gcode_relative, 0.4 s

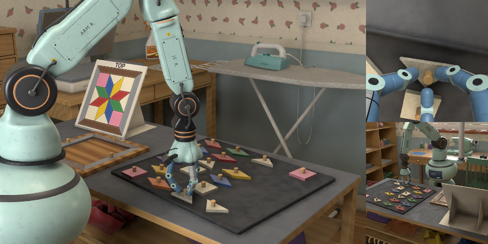R 334 -186 816, 0 0 -100, 43 90 0, 25, tips 0 -21 147, 18 10 147, -18 10 146. Base. Camera -631 -1018 1413, 72 63 -30, 65 -76 -2

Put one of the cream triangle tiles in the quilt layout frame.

G91 G1 X0.3 Y-0.3 Z-5.7 A0.0 B0.0 C0.0 S9.8
M100 (thumb) 0.0 4.8 0.0
M100 (index) -4.6 -2.5 -0.9
M100 (middle) 4.0 -2.2 0.1
